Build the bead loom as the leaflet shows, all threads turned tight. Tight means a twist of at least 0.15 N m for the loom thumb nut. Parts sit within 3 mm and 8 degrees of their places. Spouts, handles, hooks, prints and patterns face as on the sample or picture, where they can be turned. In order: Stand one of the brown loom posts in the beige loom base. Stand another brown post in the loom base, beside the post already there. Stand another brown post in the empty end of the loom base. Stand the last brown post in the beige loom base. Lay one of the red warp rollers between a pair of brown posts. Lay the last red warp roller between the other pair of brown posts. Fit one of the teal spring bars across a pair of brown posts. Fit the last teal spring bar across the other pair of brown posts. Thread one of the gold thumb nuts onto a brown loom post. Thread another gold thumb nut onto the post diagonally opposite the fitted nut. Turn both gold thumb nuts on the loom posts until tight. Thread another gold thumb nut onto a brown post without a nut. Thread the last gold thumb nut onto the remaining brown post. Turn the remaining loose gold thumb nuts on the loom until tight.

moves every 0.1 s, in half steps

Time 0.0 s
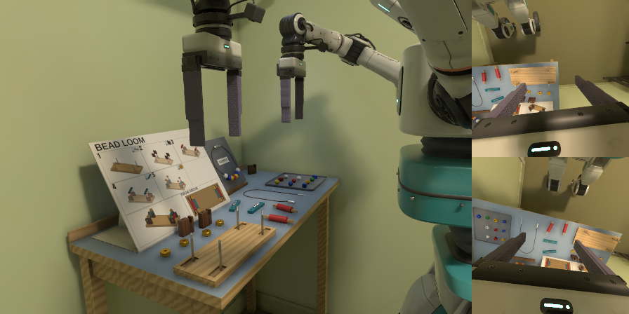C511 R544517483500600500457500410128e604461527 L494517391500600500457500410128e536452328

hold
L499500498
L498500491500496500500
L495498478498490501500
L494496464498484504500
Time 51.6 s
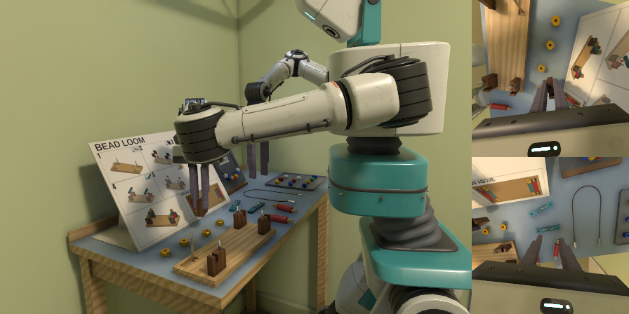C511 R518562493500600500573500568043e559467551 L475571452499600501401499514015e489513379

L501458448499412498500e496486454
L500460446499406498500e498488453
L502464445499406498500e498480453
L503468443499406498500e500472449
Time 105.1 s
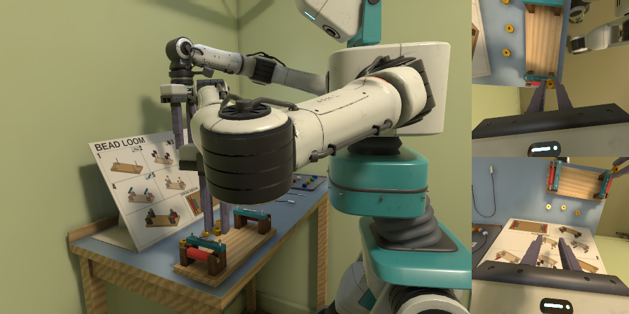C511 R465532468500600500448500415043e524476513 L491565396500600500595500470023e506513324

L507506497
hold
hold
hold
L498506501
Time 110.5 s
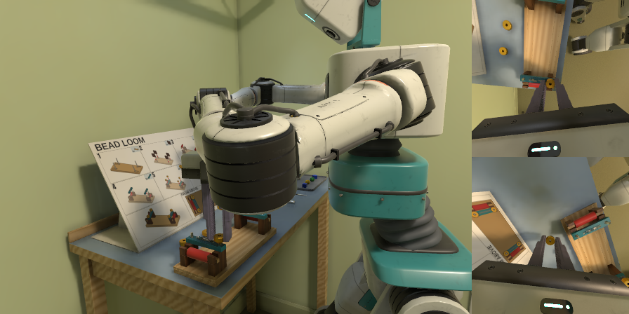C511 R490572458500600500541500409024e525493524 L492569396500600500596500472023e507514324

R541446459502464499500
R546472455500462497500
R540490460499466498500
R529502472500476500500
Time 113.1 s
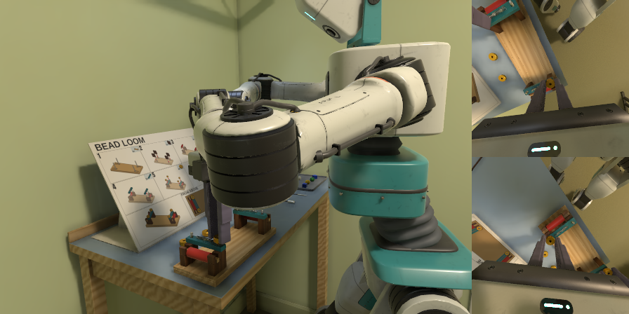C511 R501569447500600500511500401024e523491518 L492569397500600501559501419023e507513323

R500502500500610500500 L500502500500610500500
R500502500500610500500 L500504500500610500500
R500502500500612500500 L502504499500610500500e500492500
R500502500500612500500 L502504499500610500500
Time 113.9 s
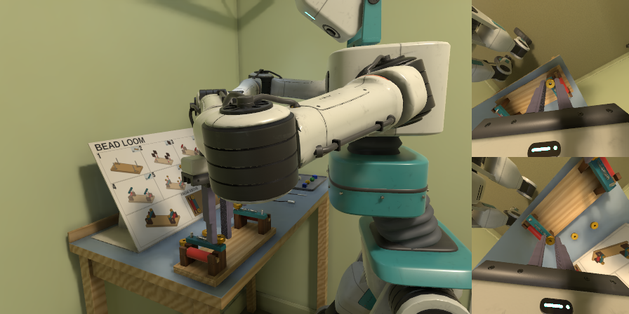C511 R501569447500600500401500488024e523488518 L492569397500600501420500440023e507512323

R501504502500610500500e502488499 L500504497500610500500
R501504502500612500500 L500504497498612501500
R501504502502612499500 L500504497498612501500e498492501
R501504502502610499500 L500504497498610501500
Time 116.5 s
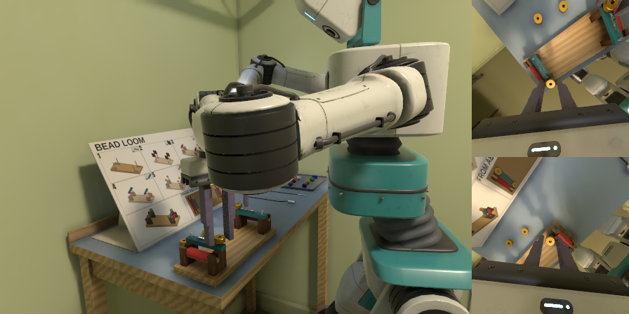C511 R501570447500600500600500505034e524476514 L492570396500600501584500555033e507509323

R500498500500492500500 L500500500500494500500
R500500500500454500500 L500500500500456500500
R500500500500414500500 L500500500500416500500
R500500500500394500500 L500500500500398500500e500498500
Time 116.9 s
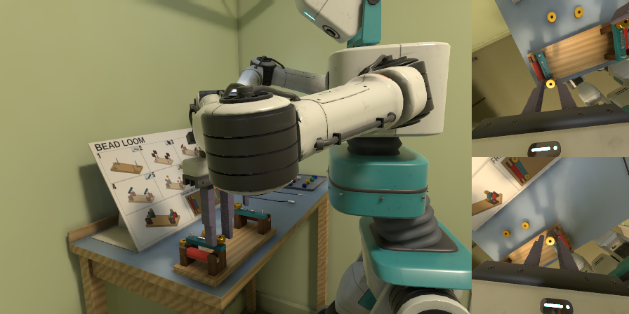C511 R501570447500600500593500537034e524478514 L492570396500600501562500579033e507510323

R500500500500390500500 L500500500500394500500
R500502500500392500500 L500500500500392500500
R500502500500392500500 L500500500500394500500
R499500498500390500500 L500500500500394500500
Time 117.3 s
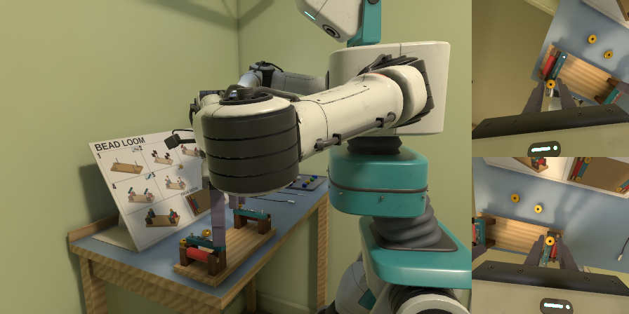C511 R501570447500600500536500593034e523482516 L492570396500600500486500599033e507510323

R500500500500390500500 L500500500500394500500e498498501
R500500500500392500500 L500500500500394500500
R500500500500392500500 L500500500500394500500
R500500500500392500500 L500500500502394499500
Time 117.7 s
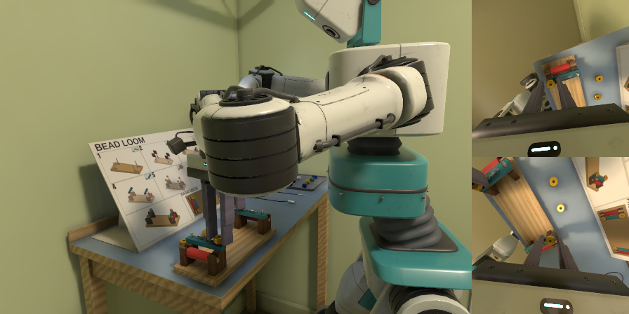C511 R501570447500600500456500590034e523485516 L492570396499600500419499559033e507510323

R500500500500392500500e500506503 L500500500502394499500
R500500500500390500500 L500500500499394498500
R500500500500390500500 L500500500499394498500
R500502500500392500500 L498500501500394500500
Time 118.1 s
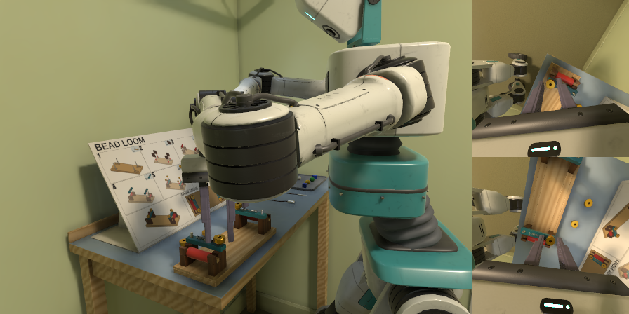C511 R501570447500600500408500538034e523487517 L492570396500600500400500493033e507512323

R500500500500392500500 L500500500500392500500e500498500
R500500500500390500500 L500500500500394500500
R500500500500390500500 L500500500500394500500
R500500500500392500500 L500500500500394500500
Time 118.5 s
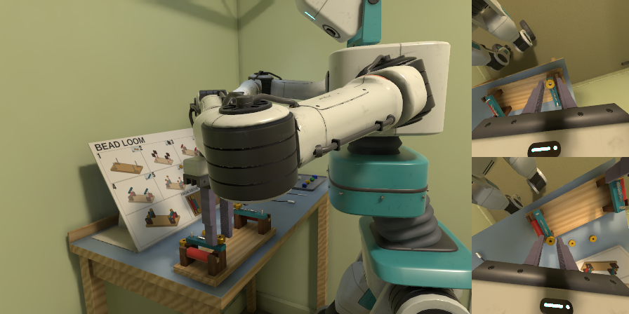C511 R501570447500600500414500449034e523489518 L492570396500600500444500417033e507512323

R500500500500392500500e500502500 L500500500500394500500
R500502500502392499500 L500500500502394499500
R500500500502390499500 L500500500502394499500e502498499
R500500500500390500500 L502500499500394500500
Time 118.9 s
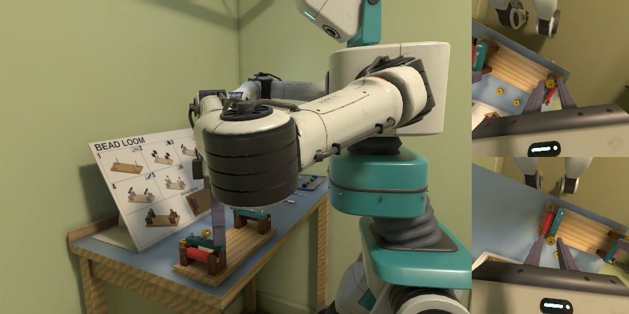C511 R501570447500600500479500402034e522490518 L492570396500600501520500402033e507513323

R500500500500392500500 L500500500500394500500
R500500500500392500500 L500500500500394500500
R500500500500398500500 L500500500500400500500
R500500500500436500500 L500500500500438500500
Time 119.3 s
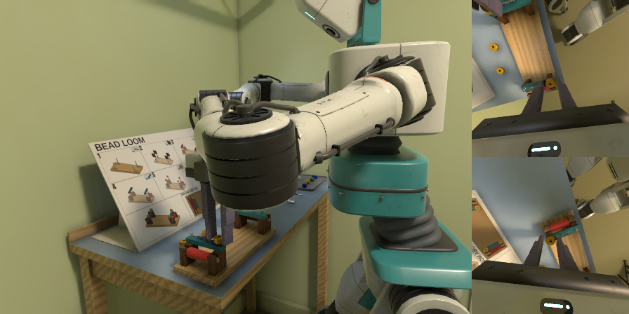C511 R501570447500600500555500417034e522492518 L492570396500600500583500445033e507514324

R500500500500478500500 L500500500500478500500
hold
hold
R500500500500500500466 L500500500500502500466
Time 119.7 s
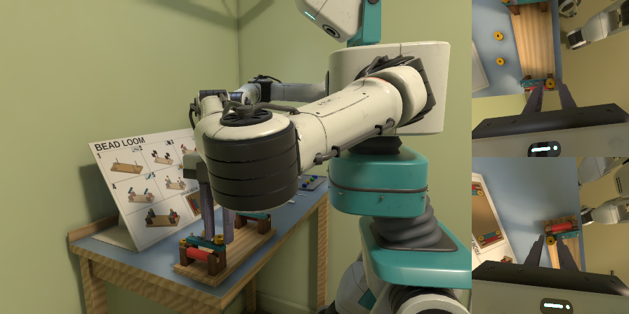C511 R501570447500600500563500422034e522492518 L492570396500600500588500453033e507514324

hold
hold
hold
hold
hold
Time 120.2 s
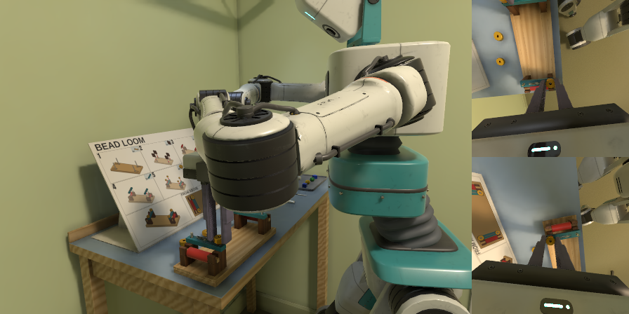C511 R501570447500600500563500422024e522492518 L492570396500600500588500453023e507514324

R500500500500508500500 L500500500500506500500
R500502500500546500500 L500500500500546500500
R500502500500588500500e502490499 L500502500500588500500e500492497
R500502500500606500500 L500502500500606500500
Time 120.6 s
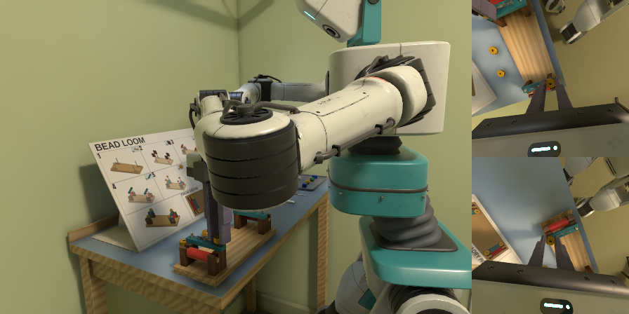C511 R501570447500600500543500410024e522491518 L492570396500600500574500433023e507513323

R500502500500610500500 L500502500500610500500
R500502500500610500500 L500502500500610500500
R500502500500610500500 L502502499500610500500
R500502500500612500500 L502502499500612500500
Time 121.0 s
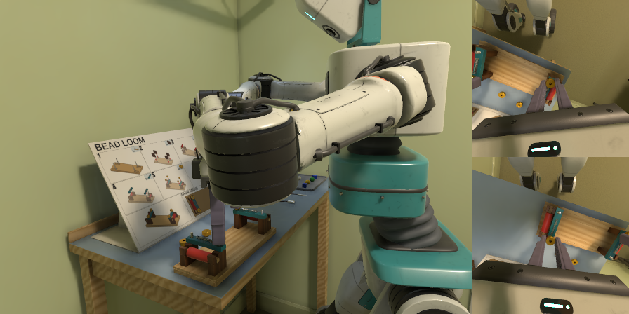C511 R501570447500600500453500412024e523490518 L492570397500600500491500400023e507513323

R501502502500612500500 L502502499500612500500e500492497
R501502502500610500500e500490497 L502502499500610500500
R501502502500610500500 L502502499500610500500
R501502502500610500500 L500502497500610500500
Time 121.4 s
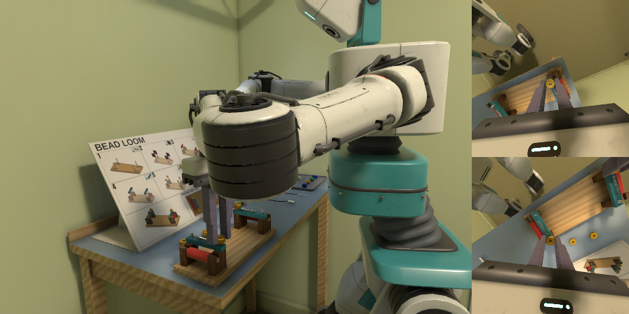C511 R501570447500600500403500475024e523488518 L492570397500600501420500440023e507511323

R501502502500610500500 L500502497498610501500
R501502502500612500500e501486494 L500502497498610501500
R501502502500612500500 L500502497498610501500
R501502502500610500500 L499502496498610501500
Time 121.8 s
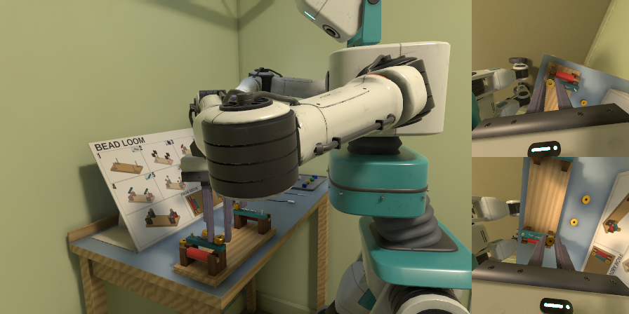C511 R501570447500600500417500556024e523486517 L492570397500600501402500518023e507511323

R501502502502610499500 L499502496498612501500
R501502502502610499500 L497502497498612501500e499490498
R501502502500610500500 L497502497498610501500
R501502502500612500500 L497502497498610501500
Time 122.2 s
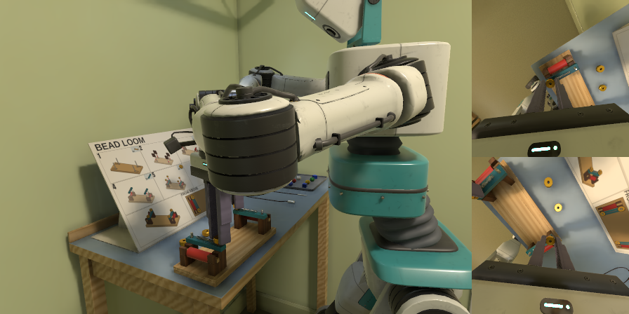C511 R501570447499600500485500599024e523484516 L492570397500600501448500585023e507510323

R501502502499612498500e501484492 L497502497500610503500
R501502502499610498500 L497502497500610503500
R500502500500610500500 L499502498498610501500
R501502502500610500500 L497502500500610500500
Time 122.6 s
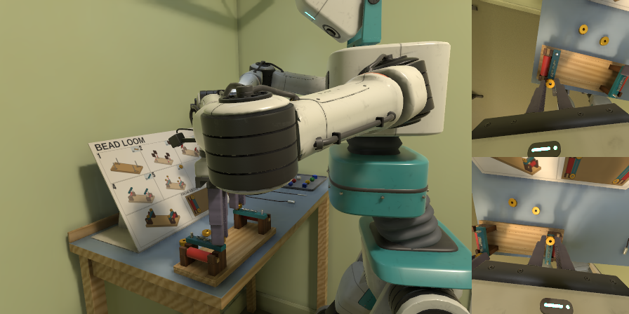C511 R501570447500600500563500578024e523481515 L492570397500600500528500596023e507510323

R500502500500610500500 L497502500500610500500
R500502500500610500500 L497502500500610500500
R500502500500604500500 L497502500500604500500e501492494
R500502500500566500500 L497502500501566502500
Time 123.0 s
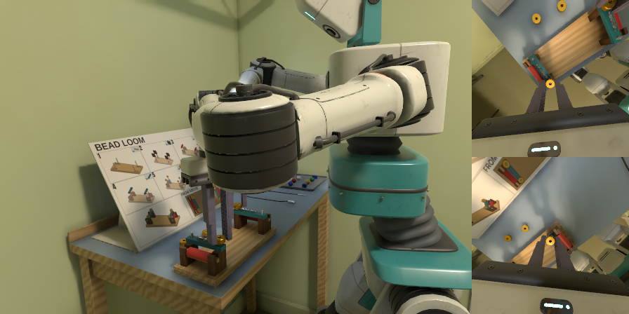C511 R501570447500600500600500508024e524478514 L492570396500600500589500546023e507509323

hold
hold
hold
R500502500500500500510 L498502501500500500510
hold
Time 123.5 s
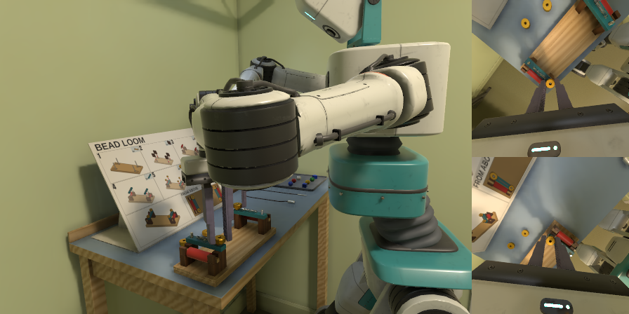C511 R501570447500600500600500497024e524478514 L492570396500600500593500536023e507508323

hold
hold
hold
R500500500
R500500500500476500500 L500500500500474500500
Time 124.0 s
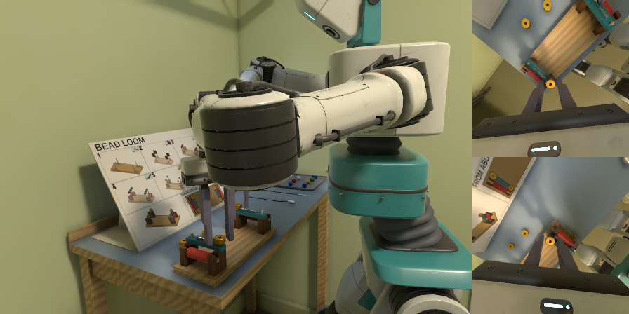C511 R501570447500600500600500497034e524478514 L492570396500600501593500536033e507509323

R500500500500436500500 L500500500500430500500
R500498500500406500500e498508504 L500500500500400500500
R500498500500398500500 L500500500500390500500
R500500500500398500500 L500500500500390500500
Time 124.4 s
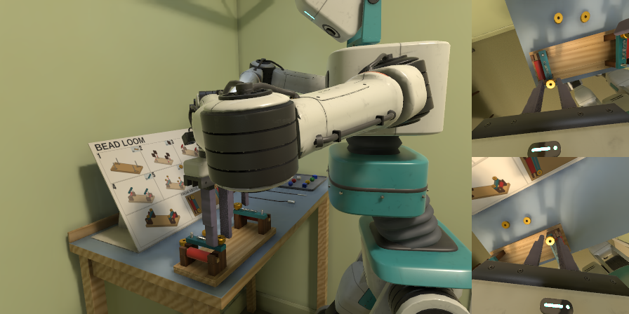C511 R501570447500600500588500547034e524480515 L492570396500600501561500580033e507509323

R500502500500398500500 L500500500500390500500
R500500500500398500500 L500500500500390500500
R500500500500396500500 L500500500500390500500
R500500500500396500500 L500500500500390500500e498498501
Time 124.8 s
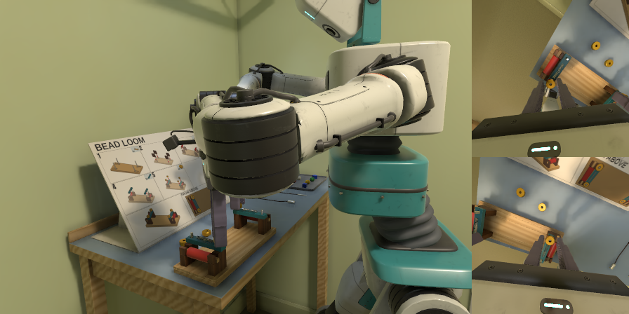C511 R501570447500600500521500598034e523483516 L492570396500600501472499596033e507511323

R499500498500398500500 L500500500499390498500
R500498500500398500500 L500498500500388500500
R500498500500398500500e500504503 L500500500500388500500
R500500500500398500500 L500500500500390500500
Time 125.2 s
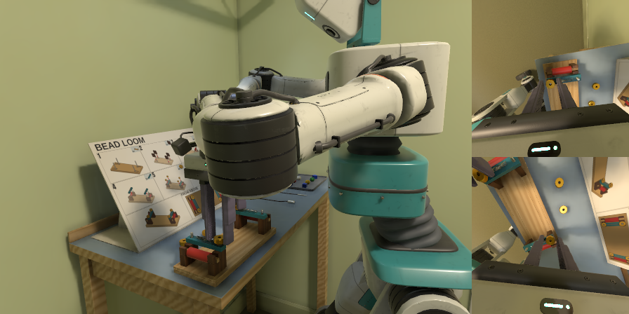C511 R501570447500600500447500585034e523485517 L492570396500600500410500543033e507511323

R500502500500398500500 L500500500500390500500
R500500500500398500500 L500500500502390499500
R500498500500396500500 L500500500502390499500e500498503
R500500500500396500500 L500500500500390500500
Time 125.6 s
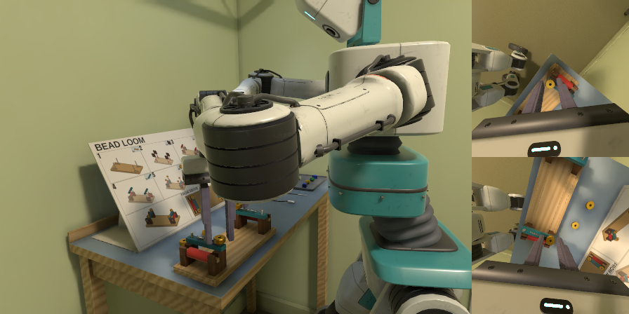C511 R501570447500600500403500523034e523488517 L492570396500600501407500463033e507511323

R500500500500398500500 L500500500500390500500
R500500500500398500500 L500500500502390499500
R500500500500398500500 L500500500502388499500
R500500500500398500500e500500500 L500500500499388498500
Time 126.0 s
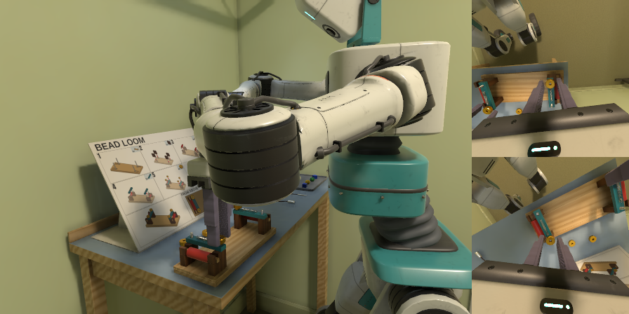C511 R501570447500600500414500449034e523490518 L492570396500600501465501406033e507512323

R500500500500396500500 L500500500499390498500
R500500500500396500500 L500500500500390500500e500498497
R500500500500398500500 L500500500500390500500
R500500500500398500500 L500500500500390500500
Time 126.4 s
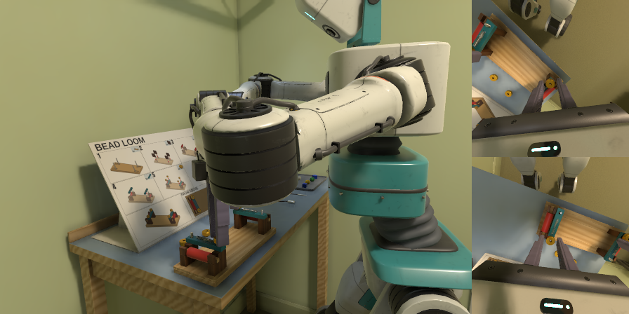C511 R501570447500600499475499403034e523491518 L492570396500600500546500411033e507513324

R500500500502398499500 L500500500500390500500
R500498500500398500500 L500500500500414500500
R500498500500396500500 L500500500500458500500
R500500500501420502500
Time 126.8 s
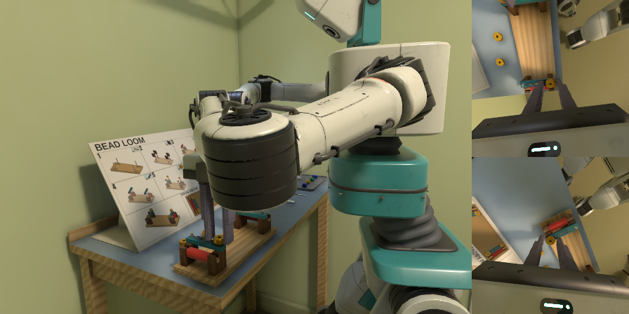C511 R501569447500600500550500413034e523492518 L492570396500600500588500453033e507514324

R500502500500462500500
hold
R500500500500500500500
hold
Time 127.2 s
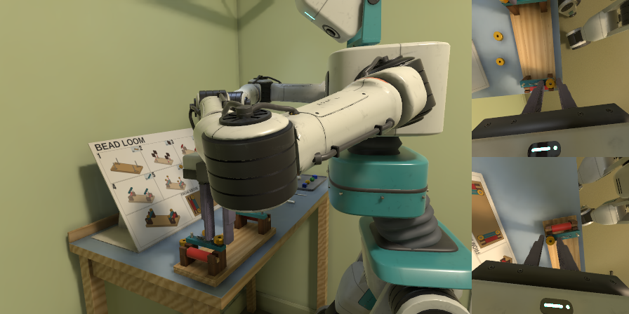C511 R501569447500600500564500423034e522493518 L492570396500600500588500453033e507514324

R500500500500500500466 L500500500500500500467
hold
hold
hold
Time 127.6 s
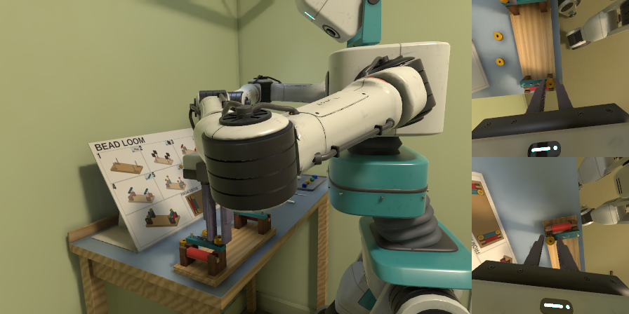C511 R501569447500600500564500423034e522493518 L492570396500600500588500453023e507514324

hold
hold
R500500500500526500500e500488497 L500500500500526500500
R500500500500570500500 L500500500500570500500
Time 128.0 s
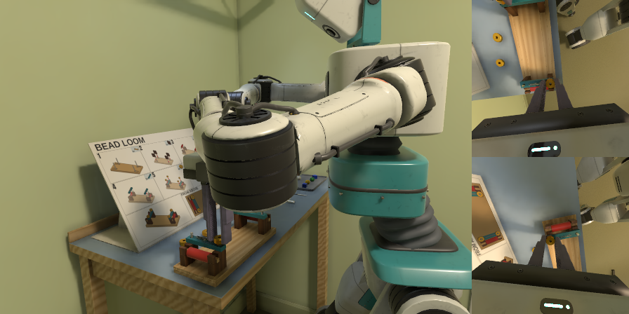C511 R501569447500600500558500418024e523492518 L492570396500600500584500446023e507514324

R500500500500600500500 L500500500500600500500e501488494
R500500500500608500500 L500500500500608500500
R500500500500610500500 L500500500500610500500
R500500500500610500500 L500500500500610500500
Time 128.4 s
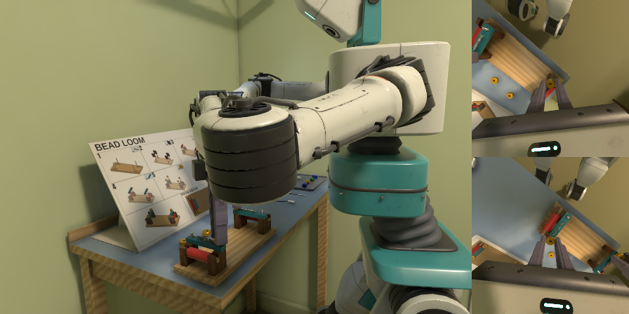C511 R501570447500600500483500401024e523490518 L492570397500600500522500402023e507512324

R500500500500610500500 L502500499500610500500
R500500500500612500500 L502500499500610500500
R501500502500612500500 L502500499500610500500
R501500502500610500500 L502500499500612500500
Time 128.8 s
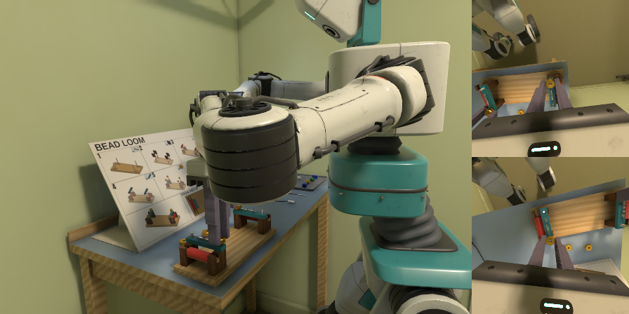C511 R501570447500600500415500447024e523489518 L492570397500600500443500418023e507512323

R501500502500610500500 L500500497500612500500
R501500502500610500500e500486497 L500500497500610500500e500490497
R501500502500610500500 L500500497500610500500
R501500502500612500500 L500502497498610501500
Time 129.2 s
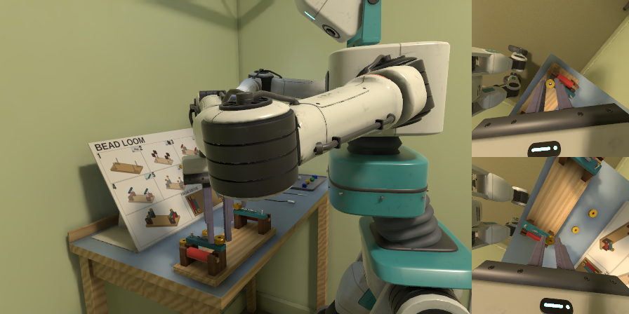C511 R501570447500600500403500526024e523487517 L492570397500600501401500488023e507511323

R501500502500612500500 L500502497498610501500
R501502502502610499500 L500502497498610501500
R501502502500610497500e501486494 L499502498498610501500
R501502502500610500500 L499502498498610501500
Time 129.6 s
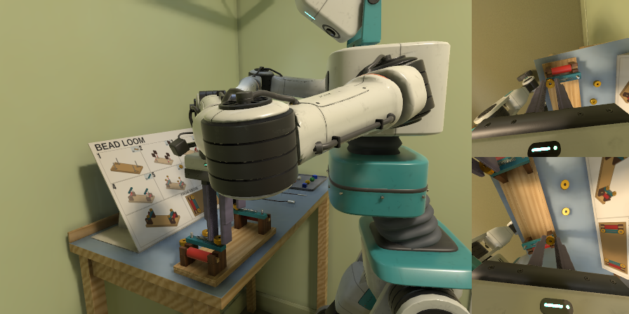C511 R501570447500600500455500589024e523485517 L492570397500600501424500565023e507511323

R501502502500610500500 L499502498498610501500
R501502502500612500500 L499502498500612500500e500492497
R501502502500612500500 L499502498500612500500
R501502502499610498500 L499502498500610500500
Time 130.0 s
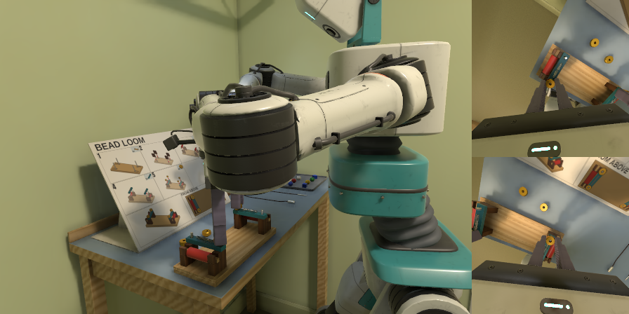C511 R501570447499600500536500593024e523482516 L492570397500600500498500600023e507510323

R500502500500610497500 L499502498501610502500
R500502500502610499500 L499502498501610502500
R500502500500610500500e502478490 L499502498500610500500
R500502500500610500500 L497502500500610500500
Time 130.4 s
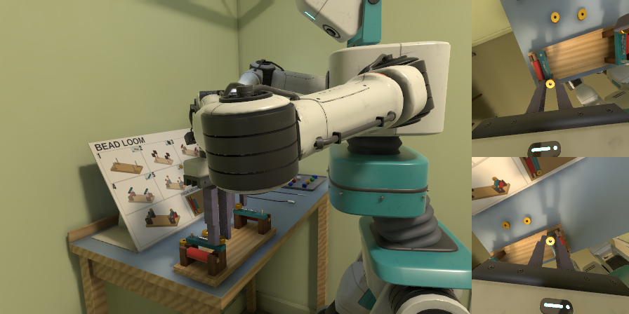C511 R501570447500600500593500537024e524479515 L492570396500600500572500569023e507509323

R500500500500586500500 L497502500500586500500
R500500500500542500500 L500502500500542500500
hold
hold
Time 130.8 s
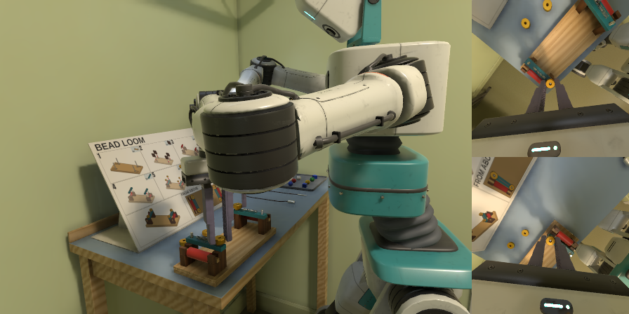C511 R501570447500600500600500498024e524477514 L492570396500600500593500536023e507509323

R500500500500500500510 L500502500500500500510
hold
hold
hold
hold
